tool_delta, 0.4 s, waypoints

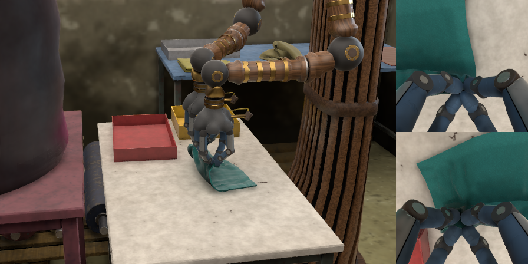R 23 704 1795, 1 100 0, -56 1 -83, 11, tips 0 -17 174, 14 -2 172, -1 13 172, -13 0 172. L 57 704 1623, 0 100 0, 83 0 -56, 8, tips 0 15 174, 13 1 173, -3 -13 173, -8 0 170. Base. Camera 808, 0 35 94, 100 -1 0

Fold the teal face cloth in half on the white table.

R500500503499500500489t500520486i472502479m501472479r528500479 L500500503500500500492t500480486i470499477m503530477r524500482 B500500500
